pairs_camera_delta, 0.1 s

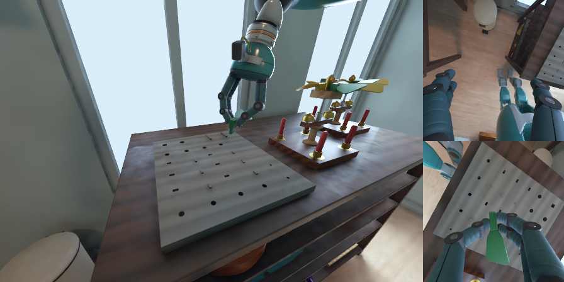R 56 -54 329, -25 92 31, -81 -38 45, 7, tips 0 -13 146, 12 11 146, -12 12 147. L -409 -123 17, 0 91 42, 82 -25 52, 126, tips 0 75 145, 12 -74 147, -12 -74 147. Base. Head -35 25. Camera 254, 0 -91 -42

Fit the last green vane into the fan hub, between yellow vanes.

R: position x=+40 y=-33 z=+13 rotation rx=+0.0 ry=-12.4 rz=-5.8 grip=-7 thumb thumb_x=+0 thumb_y=+11 thumb_z=-4 index index_x=+0 index_y=-8 index_z=-3 middle middle_x=+0 middle_y=-8 middle_z=-3 | L: position x=+0 y=+0 z=+0 | base forward=+0 left=+0 turn_left=+0.0 | head pan=+0.1 tilt=+0.0
